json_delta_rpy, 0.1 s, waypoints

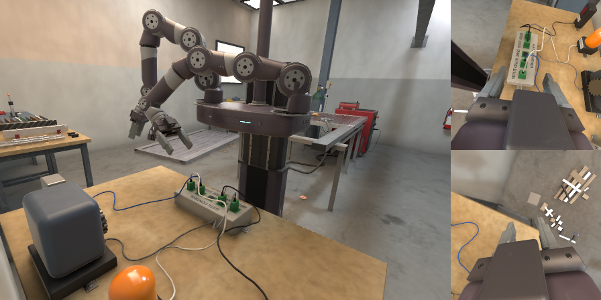R 252 -490 183, 21 -34 -92, -84 -54 0, 48. L 289 -121 204, 2 79 -61, 100 -2 -1, 79. Base. Camera 786 470 436, -76 -58 -30, -62 79 3

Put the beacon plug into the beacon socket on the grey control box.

{"done": true}
